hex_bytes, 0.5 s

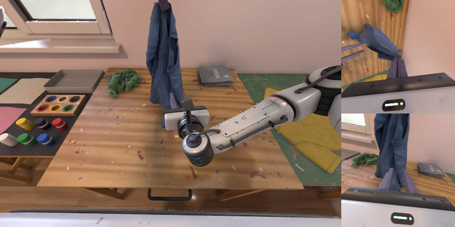R 28 335 365, -14 25 96, 99 0 14, 35. L -19 71 471, 22 81 54, -21 -50 84, 3. Base. Camera 1307, 0 77 63, 100 0 0

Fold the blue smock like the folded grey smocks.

8097E7A237F07FD805B97800800800800800800F61800800800
